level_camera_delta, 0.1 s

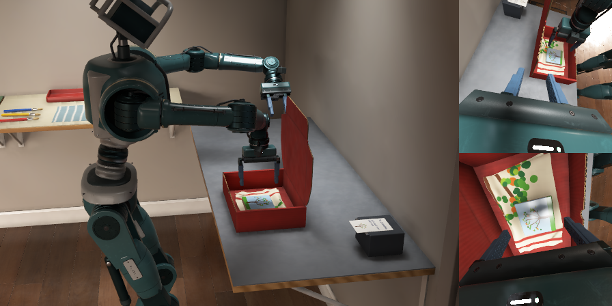R 96 889 1931, 1 100 -8, -99 0 -15, 110. L 181 731 2194, 12 65 -75, -99 1 -15, 46. Base. Camera 996, 0 38 93, 100 1 0

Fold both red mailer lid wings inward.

R508459478504500501460 L500500500 B500500500
